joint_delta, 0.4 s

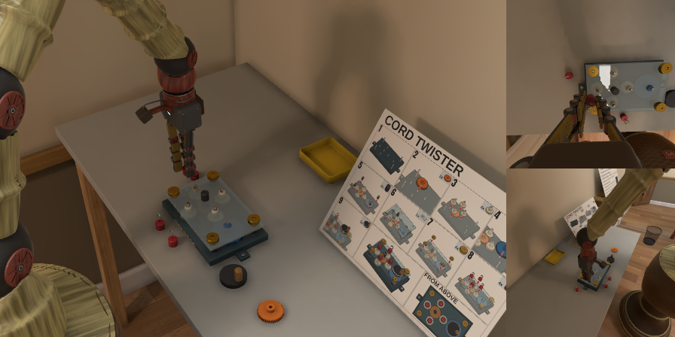R joints -36 17 30 95 0 36 33, 476 324 104, 1 1 -100, 5 -100 -1, 19. Torso joints 244. Base. Camera 42 -740 1034, 38 67 -64, 87 -50 -1

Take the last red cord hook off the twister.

R439548514471501466561481 B500500500
